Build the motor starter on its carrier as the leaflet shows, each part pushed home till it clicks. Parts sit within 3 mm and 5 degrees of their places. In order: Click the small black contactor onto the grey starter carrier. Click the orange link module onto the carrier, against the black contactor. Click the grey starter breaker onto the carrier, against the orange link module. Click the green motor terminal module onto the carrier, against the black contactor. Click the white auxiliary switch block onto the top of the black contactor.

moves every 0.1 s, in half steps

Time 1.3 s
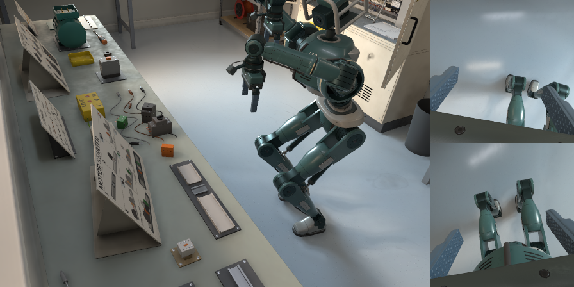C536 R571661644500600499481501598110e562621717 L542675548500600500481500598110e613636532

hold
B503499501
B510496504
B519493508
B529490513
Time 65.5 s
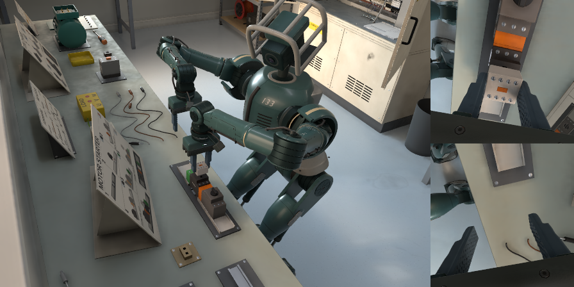C536 R484695537500600500411500455068e464651609 L501706489500600500411500455038e554643438

L500520500
L500518500
L500516500
L500516500
L500522500
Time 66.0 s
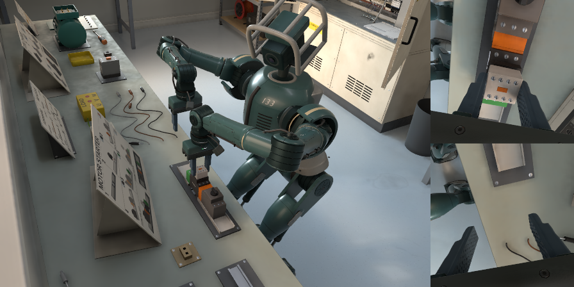C536 R484695537500600500411500455068e464651609 L501709489500600499411499455038e553644438

L500530500
L500534500
hold
L500536500
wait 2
L500516500
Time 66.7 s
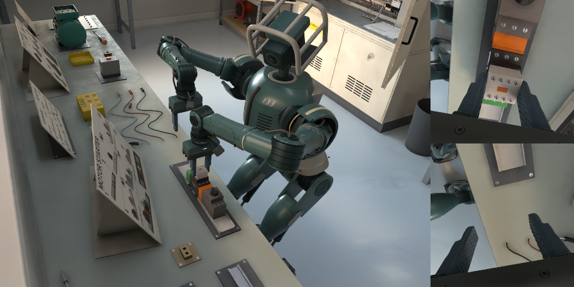C536 R485695538500600500411500455068e464651609 L501709489500600500411500455038e553645438

L500498500
L500494500
hold
hold
hold
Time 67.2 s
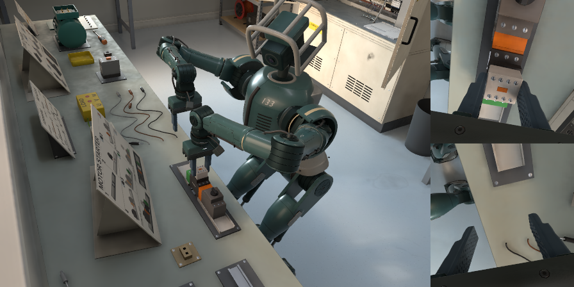C536 R484695537500600500411500455068e464651609 L501709489500600500411500455038e554645438

L500494500500500500529
hold
hold
L500502500
hold
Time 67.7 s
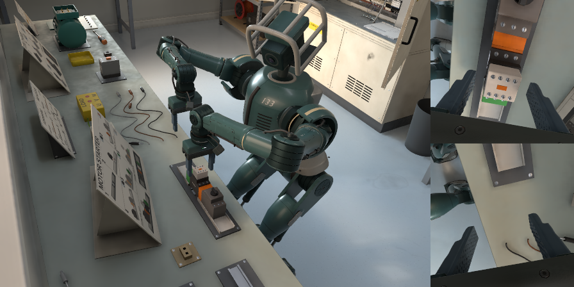C536 R484695537500600500411500455068e464651609 L501708489500600500411500455067e554644438

hold
L500498500
L500484500e503488504
L501464498e508478507
L505436496
L512416486
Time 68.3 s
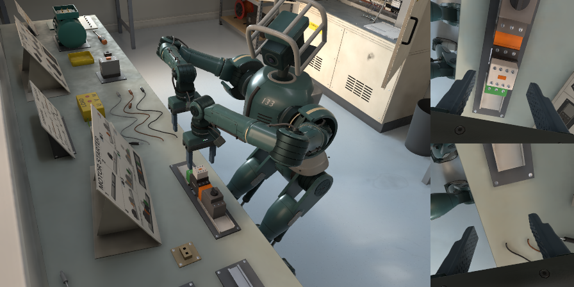C536 R484695537500600500411500455068e464651609 L501698489500600500411500455067e556640439

L531426460
L549450436
L560474421
L559486423e585518467
L546494441
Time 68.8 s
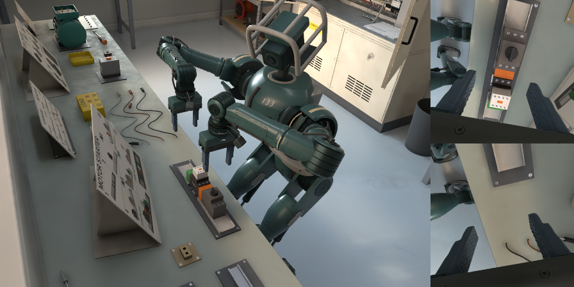C536 R484695537500600500411500455068e464651609 L515687471499600500411499455067e575641431

L530496462
R500500500 L515500481
hold
hold
hold
